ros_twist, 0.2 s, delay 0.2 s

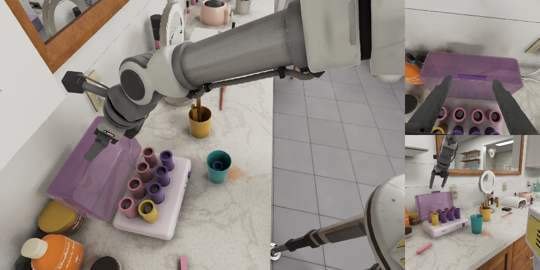R 568 537 1112, 45 44 -78, 71 -71 0, 68. Camera 223 501 1484, 51 -34 -79, -54 -84 1

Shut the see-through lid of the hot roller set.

twist: {linear: {x: 0.022, y: 0.025, z: -0.049}, angular: {x: 0.00, y: 0.00, z: 0.00}}
gripper: {position: 0.071}
